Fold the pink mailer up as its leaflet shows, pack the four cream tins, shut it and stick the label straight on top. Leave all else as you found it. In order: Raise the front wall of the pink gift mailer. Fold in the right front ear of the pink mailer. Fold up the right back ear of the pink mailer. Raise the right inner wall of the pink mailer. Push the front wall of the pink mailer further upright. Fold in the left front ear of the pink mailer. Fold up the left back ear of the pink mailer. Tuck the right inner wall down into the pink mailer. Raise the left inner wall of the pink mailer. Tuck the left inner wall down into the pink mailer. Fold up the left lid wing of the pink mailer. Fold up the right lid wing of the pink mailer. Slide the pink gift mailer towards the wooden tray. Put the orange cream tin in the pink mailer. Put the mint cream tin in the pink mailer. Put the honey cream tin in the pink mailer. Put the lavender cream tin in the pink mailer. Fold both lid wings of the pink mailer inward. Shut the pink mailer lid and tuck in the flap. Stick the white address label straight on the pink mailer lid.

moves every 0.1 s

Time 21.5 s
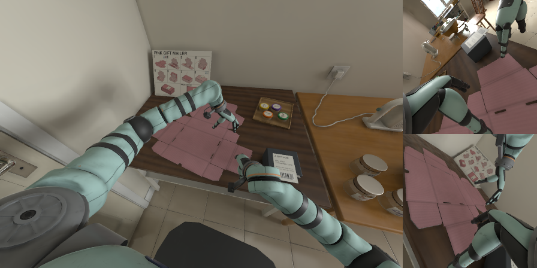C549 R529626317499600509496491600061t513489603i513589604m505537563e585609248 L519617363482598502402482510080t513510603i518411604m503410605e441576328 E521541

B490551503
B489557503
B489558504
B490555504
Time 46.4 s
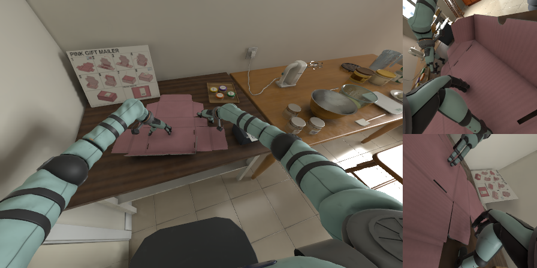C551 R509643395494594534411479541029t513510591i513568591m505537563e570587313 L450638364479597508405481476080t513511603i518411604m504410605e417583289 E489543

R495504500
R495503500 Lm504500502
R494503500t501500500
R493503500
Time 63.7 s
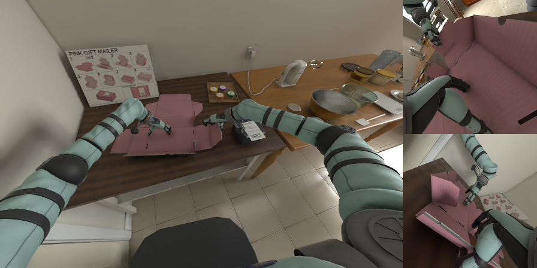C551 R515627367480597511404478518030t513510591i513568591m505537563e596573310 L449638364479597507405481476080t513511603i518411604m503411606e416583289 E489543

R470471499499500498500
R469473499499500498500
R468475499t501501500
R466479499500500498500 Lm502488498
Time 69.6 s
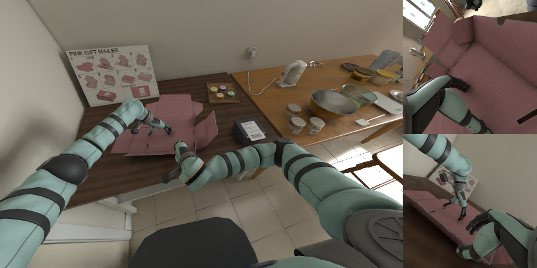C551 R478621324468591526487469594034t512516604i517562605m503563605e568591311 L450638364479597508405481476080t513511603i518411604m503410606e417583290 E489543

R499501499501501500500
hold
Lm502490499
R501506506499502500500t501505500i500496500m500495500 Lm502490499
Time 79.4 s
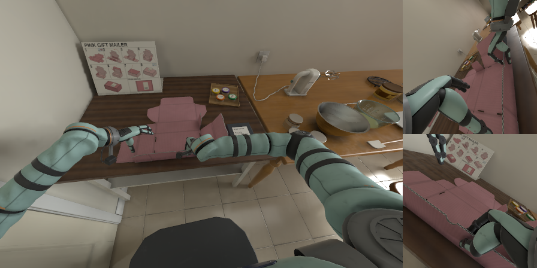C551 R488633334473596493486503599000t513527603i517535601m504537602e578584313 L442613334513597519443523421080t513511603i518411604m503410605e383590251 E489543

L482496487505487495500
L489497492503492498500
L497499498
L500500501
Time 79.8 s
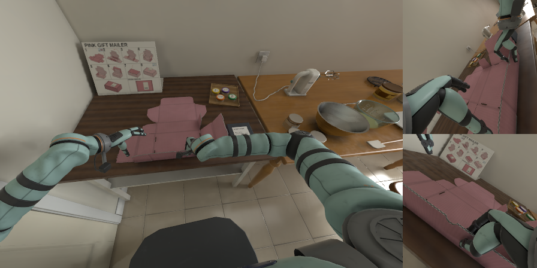C551 R488633335473596493486503599000t513527603i517535601m504537602e578584313 L438613331514596524451528417080t513511603i518411604m503410605e381591242 E489543

L501500501500500500500
hold
hold
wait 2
L501499502
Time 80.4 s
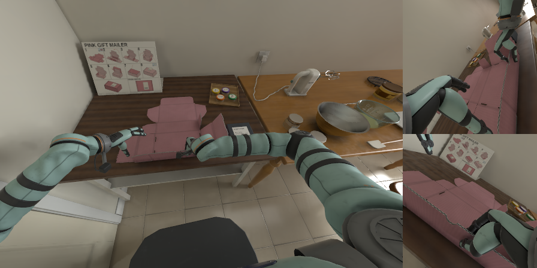C551 R488633335473596493486503599000t513527603i517535601m504537602e578584313 L438613331514596524451528417080t513511603i518411604m503410605e381592242 E489543

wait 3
Lm500501500
Li499500500m500511501
Li497500500m500537490
Li496500500m501550470
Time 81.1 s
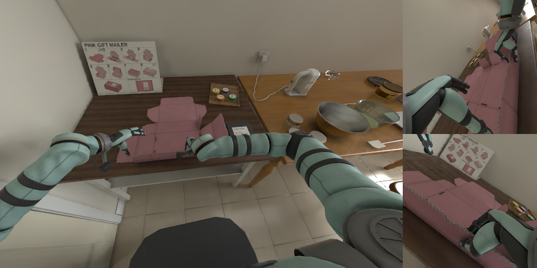C551 R488633335473596493486503599000t513527603i517535601m504537602e578584313 L438613331514596524451528417080t513511603i517411604m503423605e381591242 E489543

Li496500500m502539462
Lm502520469
Lm501505485
Lm500502494
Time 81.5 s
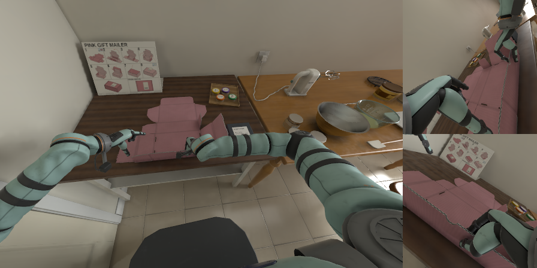C551 R488633335473596493486503599000t513527603i517535601m504537602e578584313 L438613331514596524451528417061t513511603i513411604m505463567e381591242 E489543

Lm500500495
L500506500500498500500t500495501i500509500e505509496
L500521498502495499500t500491500i500515493m500500498
L500529496503494498500t500489496i500515490
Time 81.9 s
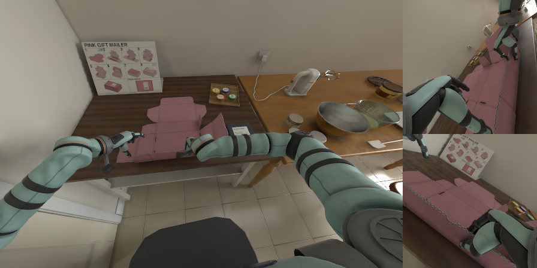C551 R488633334473596493486503599000t513527603i517535601m504537602e578584313 L438617331514596526454529416052t513506604i513420604m505463562e384596239 E489543

L500527496504495498500t500487489i500512487
L500520497504496499500t500488487i500503494
L500513497503497499500i500503496
L501508502502498499500t500494500i501505498m500500499
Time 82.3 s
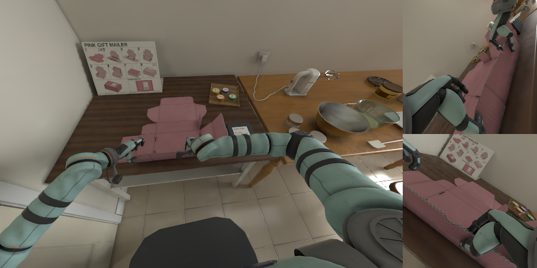C551 R488633335473596493486503599000t513527603i517535601m504537602e578584313 L438626329515594532461535415032t513491593i513431593m505463563e388603232 E489543

L500503510502500499500t500501501i500500499m500501500
L501501518502505499500t500494498i500505499m500500499
L504501525500513500500t499499496i500498500m500500501
L509500527500518500500t498499496i500499500
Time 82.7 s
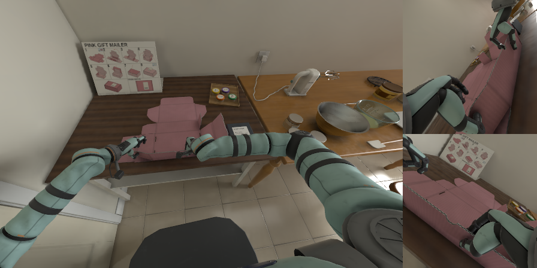C551 R488633335473596493486503599000t513527603i517535602m504537602e578584313 L439628336519593532453537420027t513488592i513435591m505464562e387599240 E489543

L514500526500519500500t499501497e497480539
L518500521499517501500e505488536
L518501514498514502500t500501499e508493529
L517502508497512502500m500500499
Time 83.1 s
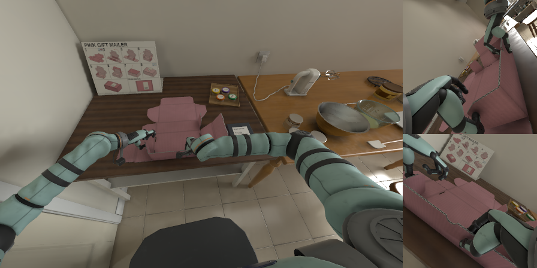C551 R488633334473596493486503599000t513527603i517535602m504537602e578584313 L446629345525594525434535433028t512488590i513432591m505463563e387593254 E489543

L516503505496510503500
L516503503496509504500
L517502501495510503500
L519501500493511501500
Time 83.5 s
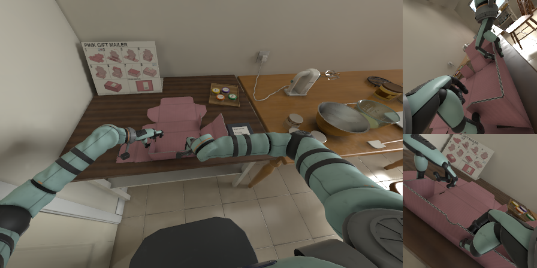C551 R488633334473596493486503599000t513527603i517535602m504537602e578584313 L453630346524596515423528443028t512489590i513432591m505463562e391592263 E489543

L519500499492511500500t501502499
L518500497492511501500
L517501495493511502500
L517501493493511502500
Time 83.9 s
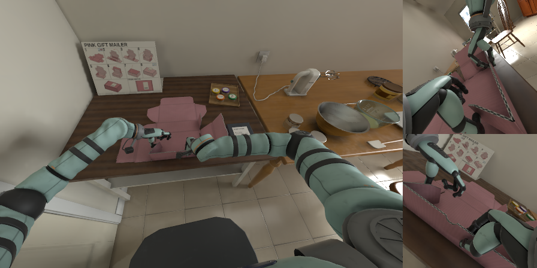C551 R488633334473596493486503599000t513527603i517535601m504537602e578584313 L460631344524597500414521454029t513490591i513432591m505463562e397589271 E489543

L516501491493510502500
L515502488492510502500
L514502485492511502500
L512502486493509502500
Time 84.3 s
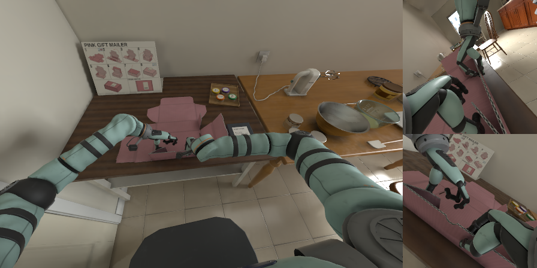C551 R488633334473596493486503599000t513527603i517535601m504537602e578584313 L467632338520597486407514467029t513490591i513432591m505463562e401588276 E489543

L508502490495505502500t501501499
L503499496498500501500
L497496504501497499500
L492493511505494498500
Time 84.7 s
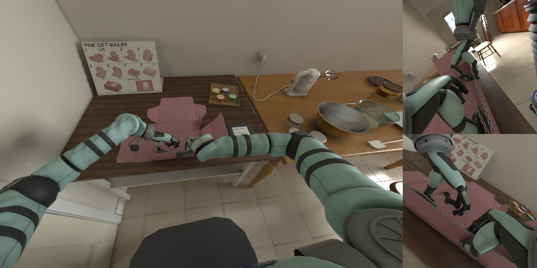C551 R488633334473596493486503599000t513527603i517535601m504537602e578584313 L468632336518597482406512468029t513490591i513432591m505463562e401587277 E489543

L488491515507491498500
L485491515508490498500
L483492514509489498500
L481493511509487498500
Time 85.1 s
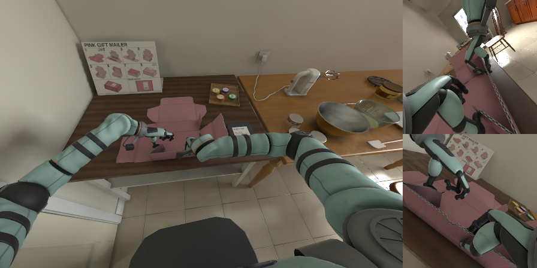C551 R488633334473596493486503599000t513527603i517535601m504537602e578584313 L462628343523597497412519457029t513490591i513432591m505463562e397588273 E489543

L479493508508486498500
L475487504509486498500t499500500
L470477498509486499500
L467477499508489501500
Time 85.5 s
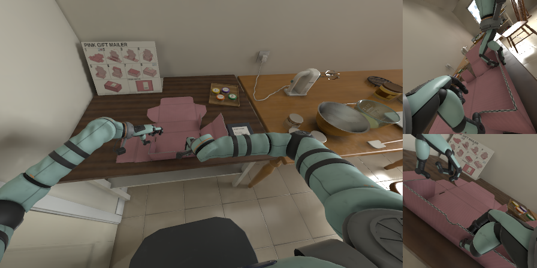C551 R488633334473596493486503599000t513527603i517535601m504537602e578584313 L450622345524596515424528442029t513490591i513432591m505463562e388587262 E489543

L467491507505495504500
L467504518503501508500
L468510529502504510500
L471512536501504511500
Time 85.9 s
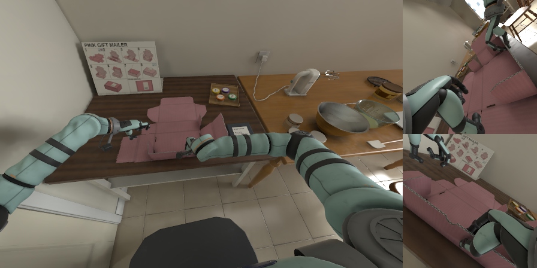C551 R488633334473596493486503599000t513527603i517535601m504537602e578584313 L435622352514597521422524443029t512490591i513432591m505463562e386584263 E489543

L478514538502503510500
L485517537504501508500
L491520535506499506500
L495524533507497504500
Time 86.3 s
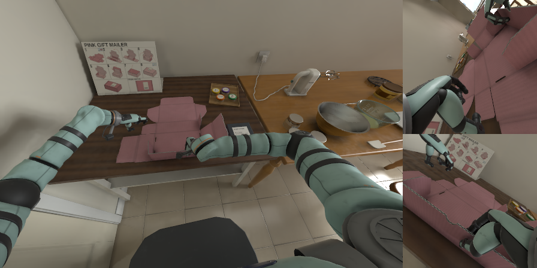C551 R488633334473596493486503599000t513527603i517535601m504537602e578584313 L427629368504596526418518445029t512490591i513432591m505463562e396585275 E489543

L496530532507496503500
L498527525506496502500
L501515512
L501504503
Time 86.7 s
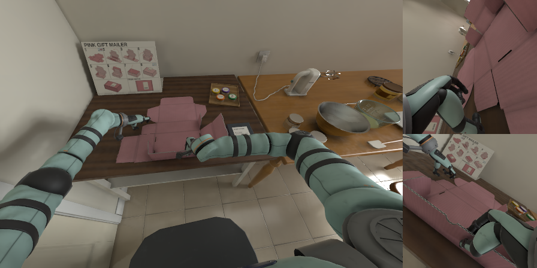C551 R488633334473596493486503599000t513527603i517535601m504537602e578584312 L425639378501594534420521443029t512490591i513432591m505463562e408587282 E489543

hold
hold
L502505500
L502511500
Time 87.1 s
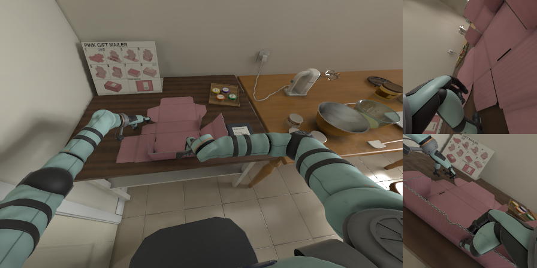C551 R488633334473596493486503599000t513527603i517535601m504537602e578584313 L426640378500594534420521443029t512490591i513432591m505463562e408587282 E489543

L502510500
L503507501
L505503501
L506503500t501500500
